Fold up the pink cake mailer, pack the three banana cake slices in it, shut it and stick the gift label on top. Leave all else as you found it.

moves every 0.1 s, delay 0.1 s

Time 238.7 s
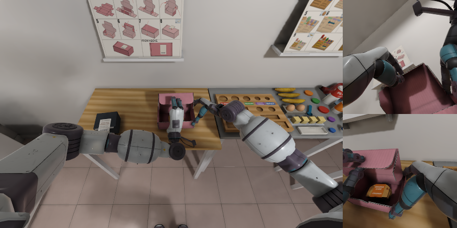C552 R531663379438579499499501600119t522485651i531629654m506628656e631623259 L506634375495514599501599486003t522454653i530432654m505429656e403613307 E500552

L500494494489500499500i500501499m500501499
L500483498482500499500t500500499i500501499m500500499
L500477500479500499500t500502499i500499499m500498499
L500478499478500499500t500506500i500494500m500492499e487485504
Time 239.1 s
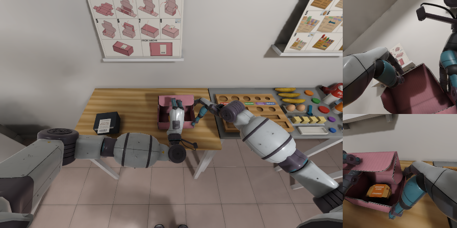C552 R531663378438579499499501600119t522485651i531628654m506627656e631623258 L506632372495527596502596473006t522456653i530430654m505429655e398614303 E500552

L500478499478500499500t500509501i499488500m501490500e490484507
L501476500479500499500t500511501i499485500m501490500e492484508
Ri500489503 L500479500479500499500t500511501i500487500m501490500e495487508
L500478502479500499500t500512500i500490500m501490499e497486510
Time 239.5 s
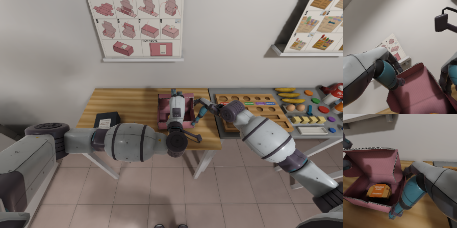C552 R531663378438579499499501600119t522484651i531628654m506627656e631623258 L506624371496554584503584446026t521464653i530418654m505419655e394608306 E500552

L500479506479500499500t500510500i500493501m500491500e499485511
L500478511479500499500t500506500i500496500e501483513
L499482517479500499500i500498500e502482514
L499486521479500499500m500499500e504482514
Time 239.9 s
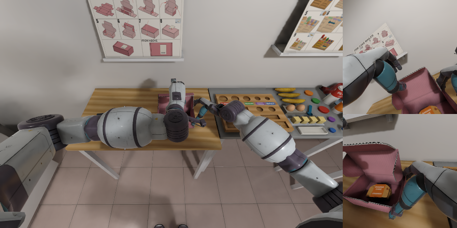C552 R531663378438579499499501600119t522484651i530629654m506627656e631623258 L506616372497576565504565424049t521477653i530408655m506408655e394602310 E500552

L499488525479500499500e505483514
L499489527479500499500e506481515
L498492527479500499500e505476517
L499493527479500498500e507476517
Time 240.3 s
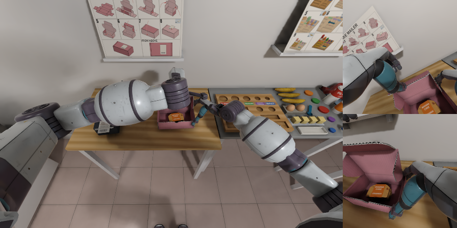C552 R531663378438579499499501600119t522484651i530629654m506627656e631623258 L506611381498592540504540408051t521478654i530407654m506407655e396595316 E500552

L499497528479500498500
L499504527479500499500
L498512525480500499500
L499519521481500498500
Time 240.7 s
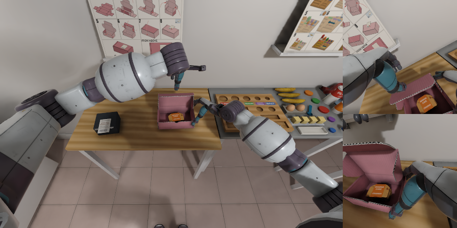C552 R531663378438579499499501600119t522485651i530629654m506627656e631623258 L506610391499599511505511401051t521478654i530407654m506407655e400587322 E500552

L499514513488500499500
L500506505
hold
hold
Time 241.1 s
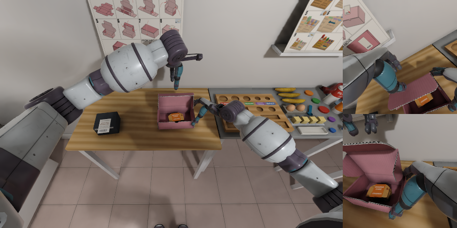C552 R531663378438579499499501600119t522484651i530629654m506627656e631623258 L505615395500600492505492400051t521478654i530407654m506407655e405587324 E500552

hold
hold
L500502501
L500502501
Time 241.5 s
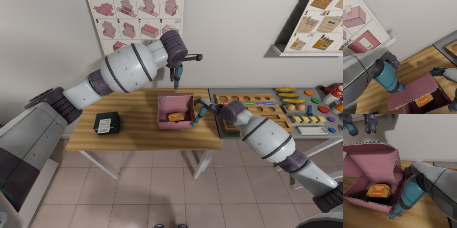C552 R531663378438579499499501600119t522484651i530629654m506627656e631623258 L505615395500600493505493400051t521478654i530407654m506407655e404587324 E500552

hold
hold
L500508494
L501515488e495506495
L501519483
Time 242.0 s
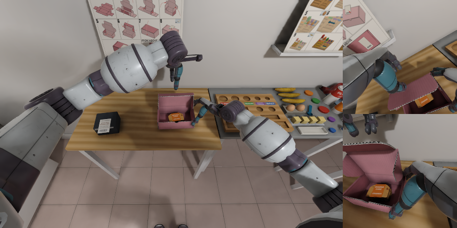C552 R531663378438579499499501600119t522484651i530629654m506627656e631623258 L505616395500600493505493400051t521478654i530407654m506407655e404588324 E500552

L501515482
L501514480
L501513479
L501515480
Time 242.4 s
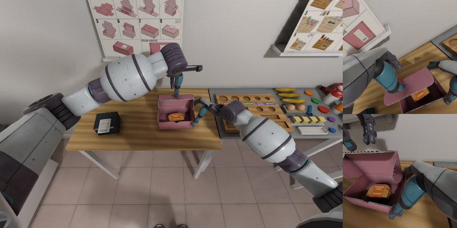C552 R531663378438579499499501600119t522485651i530628654m506627656e631623258 L506623387500600494505494400050t521477653i530407654m506407655e402591321 E500552

L501517482
L501518484
L501520485e496509493
L501521487e496508493
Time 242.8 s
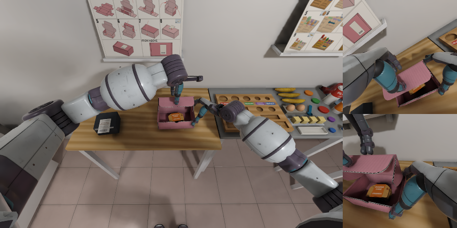C552 R531663378438579499499500600119t522485651i530628654m506627656e631623258 L506629380500600493505493400050t521477653i530407654m506407655e400596318 E500552

L501522489501500500500e496510492
L501523492503500500500t500500499e496511491
L500524494505500500500
L500524496509500501500
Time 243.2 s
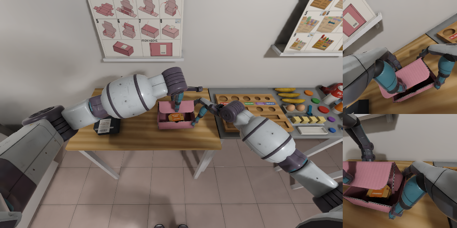C552 R531663378438579499499500600119t522485651i531628654m506627656e631623258 L506637375500600495505495400054t521480653i530406654m506406655e399599315 E500552

L500524497512500501500t501494500i500501500
L500524499513500500500t501490500i500503500m500503500
L499523501511500500500
L500520500510500500500m500503499
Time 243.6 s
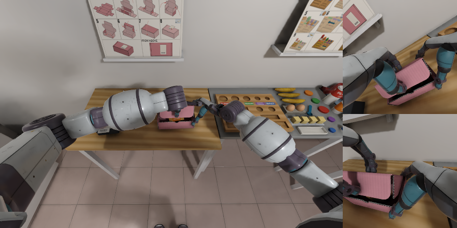C552 R531663379438579499499500600119t522485651i531628654m506628656e631623258 L506645374500599510505510401055t521481653i530407654m505406655e397605310 E500552

L500517497510500501500e497509492
L500515496510500501500e497508492
L500514496508499500500e498508492
Rt496524505i499489503m500486501 L500511498504499500500t500494499
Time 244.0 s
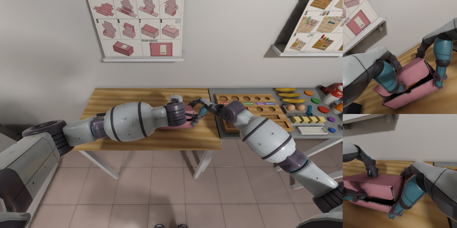C552 R531663379438579499499500600119t522485651i531628654m506628656e631623258 L507650374499597526504526403051t521479654i530409654m505406654e395608306 E500552

L500507500501500500500t500495499
Lt500496499i501500500m500502500
Lt500497500
Li500499500m501501501
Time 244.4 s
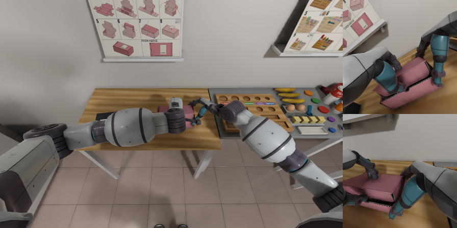C552 R531663379438579499499500600119t521485651i530629654m506628656e631623259 L507652373499595531505531405052t521479653i530408654m505406654e395610305 E500552

Lt500495500i499500500m501502501
Lt500493499i500501500
Rt498518504i500492502m500489501 L500502501t500492499m500503500
Rt499506502i500497501m500496501 L502498494i500502500
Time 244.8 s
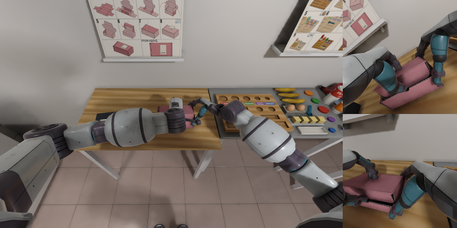C552 R531663379438579499499500600119t521485651i530629654m506628656e631623259 L507652373499595531505531405053t521480654i530408654m506405654e395610305 E500552

Rt500499500i500501500m500501500 L503496486500500500500t500494499
L504501479506500500500
R501503500t499501500i500501499m500501499 L502510476512500501500t501497500e499513488
R506496500t499502500m500501499 L502519476515500501500t500503501i500499500m500502500e499516485
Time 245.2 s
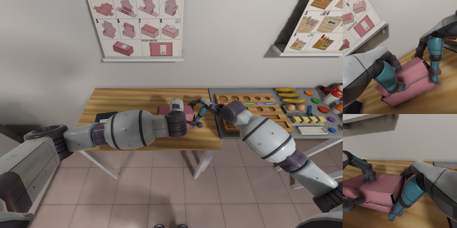C552 R531663378439579499499500600119t523480650i531630653m506629656e631623258 L507651368499594534505534406048t521475653i530407655m506405655e395611303 E500552

R513489501t498500499i499503498m500503498 L501521481515500501500e500516485
R517483502t498495496i499508496m499509495 L501520488511500500500e501513487
R517482501t499491494i499511494m499512493 L500517494m500502499
R516482500t498492496i500509495m500510494 L500515497502500500500m500503499
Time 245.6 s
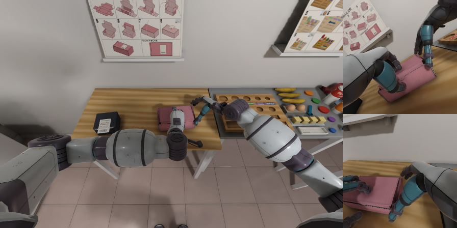C552 R535659378439579500499500600119t521479648i530634651m506633653e634620257 L508657360498586551504551414051t521477654i530407655m506405655e395617297 E500552

R516484500t499496498 L500514498
R510490500i500502498 L500510499m500504499
Rt501499498 L500505499
Rt501501500 L500496499
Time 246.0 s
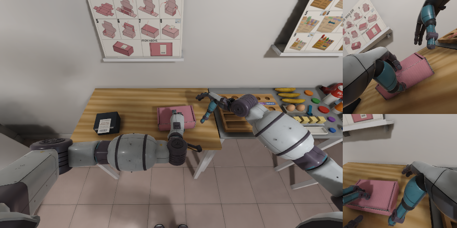C552 R541652379439579500499500600119t520472645i530642646m506643647e639616257 L508661360498584554504554416052t521477654i530406655m505404654e395619296 E500552

L500486498i500501500m501506499e498495505
L499478498e498492507
L500477497m500499501e499493506
L500485497
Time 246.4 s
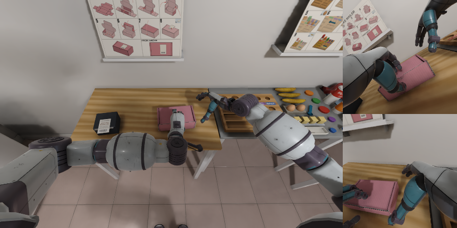C552 R541652378439579499499500600119t521473644i530643645m506643647e639616257 L508656358498585553504553415049t521477654i530407655m506409653e395618297 E500552

hold
Lm500499500
L500501501
R500500500
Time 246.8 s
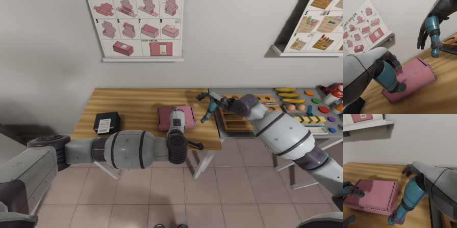C552 R541652379439579499499500600119t521473645i530643645m506643647e639616257 L508652358498585553504553415050t521477654i530407655m506407655e395617298 E500552

hold
L500500499
R500500499
L500500499
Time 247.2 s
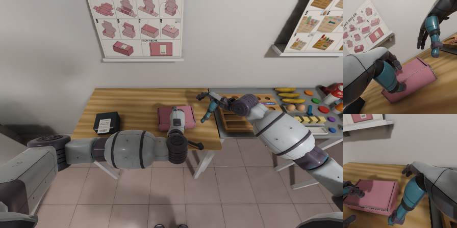C552 R541652379439579499499500600119t521473645i530643645m506643647e639616257 L508652358498585553504553415050t521477654i530407655m506407655e395617298 E500552

hold
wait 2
R502497500503493498500t500504502i500497502m500496503 L482494490502500500500t500496500i500503500m500504500
R503494501506485496500t500507504i500494504m500492505 L463488480504499501500t500494500i500505500m500505500e465489483
R503491502507482495500t500510506i500491506m500489506 L451485474506499501500t500494500i500505500m500505500e455485477
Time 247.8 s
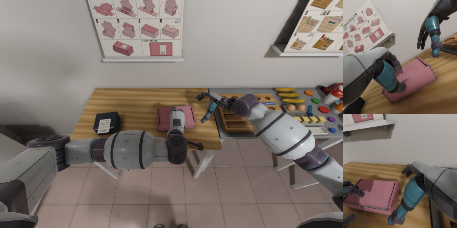C552 R541652378439580498496499600119t521474645i530642646m506642648e639615257 L506651357498584554504554416049t521477654i530408655m506408655e392617296 E500552

R502492501507482495500t501509505i500490506m500489504 L450486475507498501500t500495500i500505500m500505500e456484475
R503494500506481495500t501507503i500489505m500489502 L449492476508498501500t500495500i500505500m500505500e455486471
R505491502507481495500t500507503i500489503m500489501 L449495478509498501500t500497499i500502500m500501500e456483468
R504492501506481495500t500509502i500490502m500490501 L448500480509498501500t501490498i500506499m500503499e456481465
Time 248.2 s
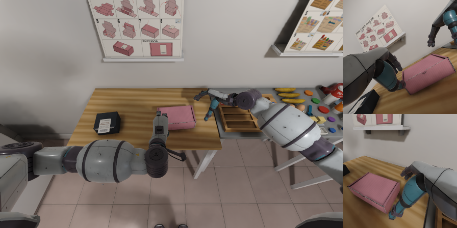C552 R543649379447584492470490595119t522485651i530630653m506628654e643608263 L486645347496579562505562421035t521470654i530415655m506415655e375611287 E500552

R501491502507482495500t500509502i500492501m500490501 L447502481509498501500t500499500i500501500m500501500e458479464
R499492503507482495500t500507500i500492500m500490500 L446506482508498501500t500495499i500503499m500502499e461477464
R498493503506481494500t500507500i500491500m500490500 L446508482508498501500t499503501i500499501m500500501e464476464
R497492504506481494500t500508500i500490500m500490500 L446506484509498501500e467474464
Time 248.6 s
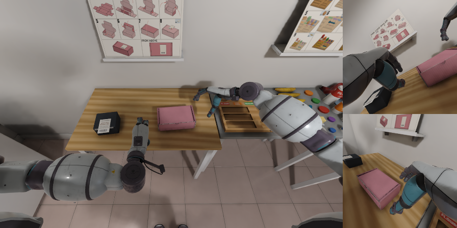C552 R544646379456589488446484583100t522495653i530618655m506615655e642605268 L465646339494571570506571430027t522464653i530418654m506417654e357602272 E500552

R495494505506481495500t500510500i500490500m500489500 L446508483509498501500e470475465
R493495504507482495500t500511500i500490500m500489500 L446508483509498501500t500502500e473475467
R493495504507482495500t500511500i500490500m500489500 L446508483509498501500e476475469
R492495504507482494500t500511500i500489500m500489500 L447506484509498501500e480475471
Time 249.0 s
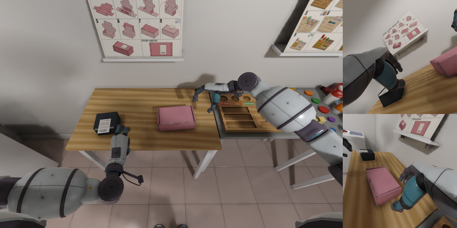C552 R543644380466593487425482564075t522507653i530605655m506601655e638604276 L443648333491561579507579439030t521467653i530417655m506416655e345591257 E500552

R493497504506481494500t500511500i500489500m500489500 L447508484508498501500e483476474
R493496504506481494500t500510500i500489500m500489500 L447509489508498501500e486478478
R493497504506482495500t500510500i500489500m499490500 L449513494508498501500e490483484
R492497504507482495500t500510500i500489500m499490500 L460517513
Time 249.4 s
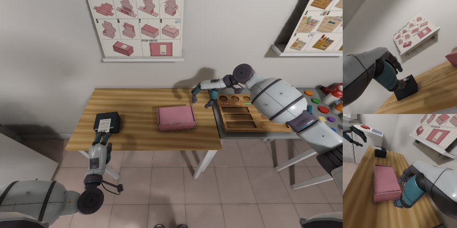C552 R540642382477597489410483540048t521520653i530591655m506587655e633603285 L421651327489551585507586449030t521468653i530417655m506416655e337581247 E500552

R492498504507482494500t500510500m500494500 L473520528502499501500
R492497504506481494500t500511500i500494500m500495500 L488515525
R493497504506481494500i500498500m500499500
R493496504507482495500t500505499i500493499m500496499 L501500501
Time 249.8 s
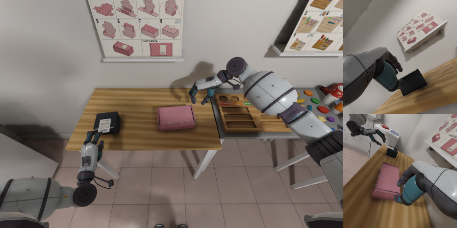C552 R537641384487599494402488514025t522533654i530579655m506577655e628602293 L409657334488547588507588454031t521468653i530417655m506416655e337580247 E500552

R493496503507483495500t500501500i500497500m500499500
R495498501504489496500t500503500
Rt500506499i500497499m500499499
Rt500503500i500501500m500501500
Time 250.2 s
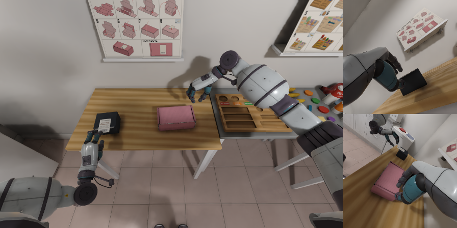C552 R535640386494600500401494491017t522538653i530575655m506575655e623600299 L409657335487547587507588454031t521468653i530417655m506416655e337581247 E500552

Ri500501500m500501500
R501500500
hold
L499502506
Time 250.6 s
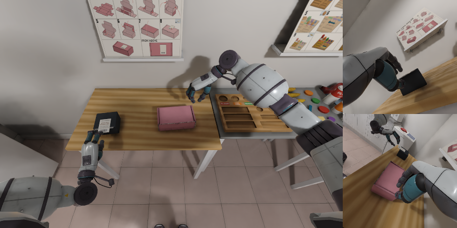C552 R535640386495600500401495490014t522541653i530575655m506576654e623600299 L409657335487547587507588453031t521468653i530417655m506416655e337581247 E500552

L499504517
L499506526
L499506528
L499505521
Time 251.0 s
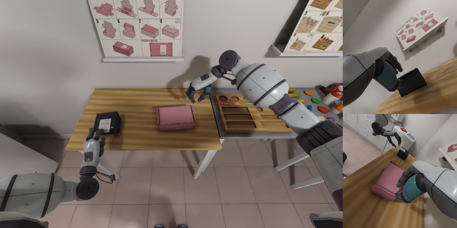C552 R535640386495600500401495490015t522540653i530575655m506576654e623600299 L409659341487547587507588454031t521468653i530417655m506416655e338582249 E500552

L499502511
hold
hold
hold
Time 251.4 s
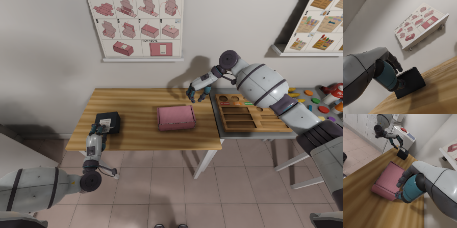C552 R535640385495600500401495490015t522540653i530575655m506576654e623600299 L409660346487547587507588453031t521468653i530417655m506416655e339583251 E500552

Lt500496500i500505500m500505500
Lt500495500i500507500m500506500
Lt500495500i500507499m500506499
Lt500495500i500507499m500506499
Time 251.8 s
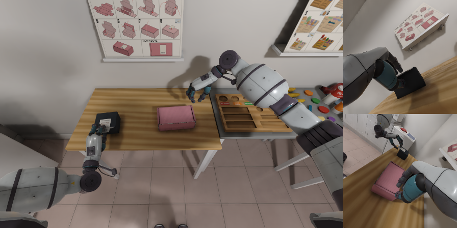C552 R535640385495600500401495490015t522540653i530575655m506576654e623600299 L409660346487547587507588453023t521465653i530421655m506420655e339583251 E500552

Lt500496500i500506500m500506500
Lt500496500i501500500
Lt500495500i500499500m500499500
Lt500495500
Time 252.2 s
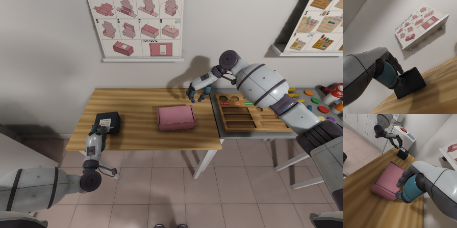C552 R535640386495600500401495490015t522540653i530575655m506576654e623600299 L408660346487547587507588454013t521459653i530426655m506426655e339583251 E500552

Lt500495500
Lt500495500
Lt500495500
Lt500495500
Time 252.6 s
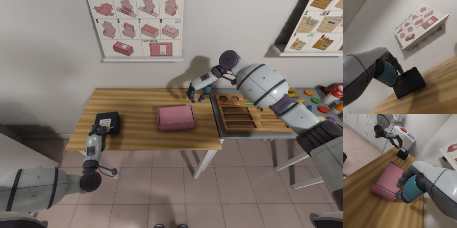C552 R535640386495600500401495490015t522540653i530575655m506576654e623600299 L409660346487547587507588453009t522453653i530425655m506424655e339583251 E500552

Lt500499499i500504499m500502499
Lt500497498i500506498m500503499
Lt500497498
Lt500495498i500506498m500503499
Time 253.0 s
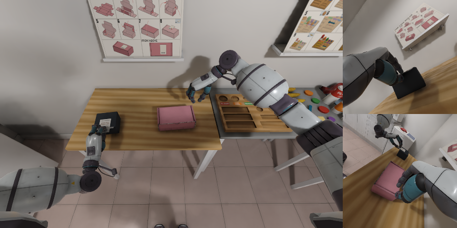C552 R535640386495600500401495490015t522540653i530575655m506576654e623600299 L409660346487547587507588453004t522450653i530426655m506425654e339583251 E500552

Lt501495498i500506498
Li500507498m500503499
Lt501495499i500508498
Lt501495499m500504499
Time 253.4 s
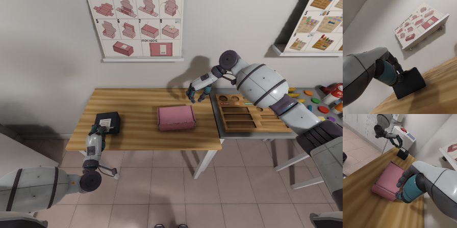C552 R535640386495600500401495490015t522540653i530575655m506576654e623600299 L408660346487547587507588454000t522447651i530427654m506426654e339583251 E500552

Lt501494498
R492504501 L500500500i499509497
R479511503 L500497500m500504498
R475513503 L500494500e498495502
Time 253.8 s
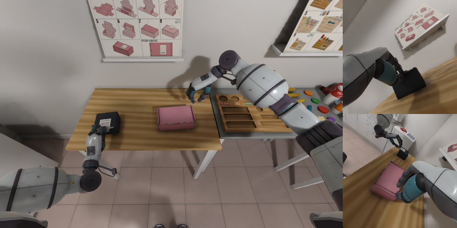C552 R534641386495600500401495490015t522540653i530575655m506576654e622600300 L408659346487547587507588454000t522446651i530427655m506426654e339583251 E500552

R484507502 L500490500
L500485500i500507498
L500478500t500495499
L500475498t500496499i500505498
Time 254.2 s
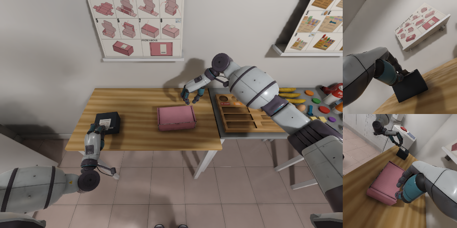C552 R528644386495600500401495490015t522541653i530575655m506576654e618602301 L409655346487547587507588453000t522446651i529430654m506429653e338580250 E500552

L500472496
L505470488t500499500i500503499m500500501
L513469477501500500500
L527474479502501500500m500501500
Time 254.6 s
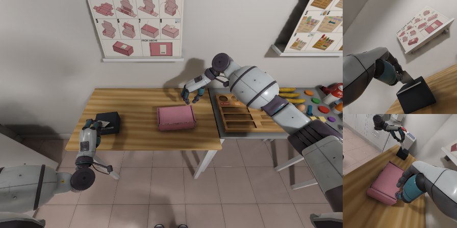C552 R528643386495600500401495490015t522541653i530575655m506576654e618602301 L409644344487547587507588453000t522445651i529430654m506429653e335574246 E500552

L542484495t500497499e510518517
L552494513502501500500t501495498i500504499m500502499e519533533
L555499523502501500500t501496499i500503499m500501499e525539538
L553502524502501500500t500499499i500502499e528539537
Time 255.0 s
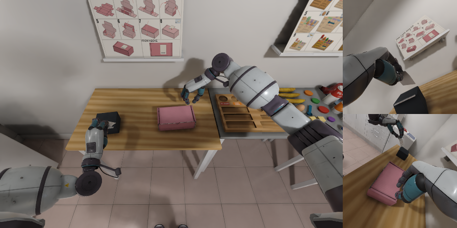C552 R528643386495600500401495490015t522541653i530575655m506576654e618602302 L424637341488545588506589455000t522446652i530430654m506429653e337579252 E500552

L553500523502501500500t500498500i500503499e531536536
L553500522e533535535
L553500522501501500500t500497499e535533534
L554501522501501500500t501496499i500504499m500501500e537531534
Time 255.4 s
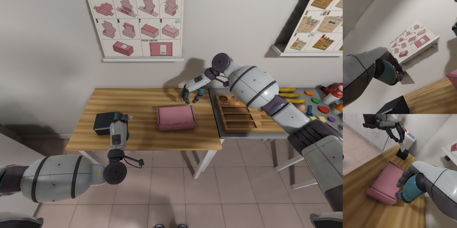C552 R528643386495600500401495490015t522541653i530575655m506576654e618602302 L446637351488543589506590457000t521446652i530430654m506430653e350594266 E500552

L553500524502501500500t501495498i500505498m500502499e539529533
L553500524502501500500t500498499i500503499m500501500e541526532
L553502522t500497499e542524530
L554501521501501501500t501496499i500504499m501502500e544522529
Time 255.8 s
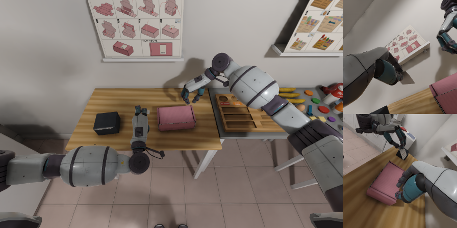C552 R528644386495600500401495490015t522541653i530575655m506576654e618602301 L467637360489541590506591459000t522446652i530431654m505430653e366607280 E500552

L553501521501501501500t501494498i499505498m501502499e545520527
L553504520502502500500e546520525
L554507519m500502499e548518522
L554511516501501500500e550518519
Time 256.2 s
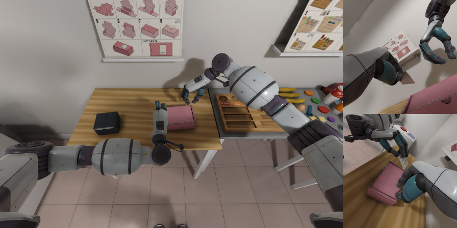C552 R528644386495600500401495490015t522541653i530575655m506576654e618602302 L489638369489539591504592461000t522446652i529431654m506430653e385615291 E500552

L554512513501501500500e551517517
L543512508501501500500e540514511
L523507504
Lm500502499
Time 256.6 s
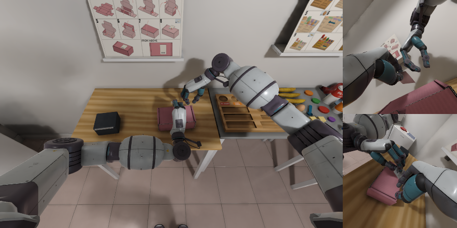C552 R528644386495600500401495490015t522541653i530575655m506576654e618602301 L510642375490537592504593463000t522446652i529431654m506431653e404622298 E500552

Lt501495499i500504499
Lt501498499i500503499m500501499
L500501499500501500500
hold
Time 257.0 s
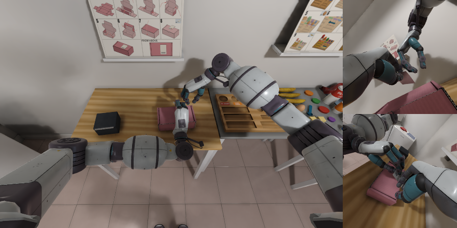C552 R528644386495600500401495490015t522541653i530575655m506576654e618602302 L512642375490537592504593463000t522446652i529431654m506431653e406623298 E500552

R501500501 L500500500
hold
R500500500
hold
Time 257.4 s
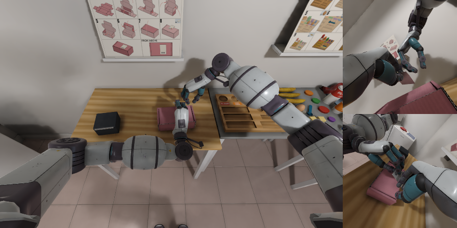C552 R528644386495600500401495490015t522541653i530575655m506576654e618602301 L511642375491537592504593463000t522446652i529431654m506431652e405623298 E500552

hold
L501504500500496493500
R499500500 L501508500501493486500
R489503498 L502510499502491482500
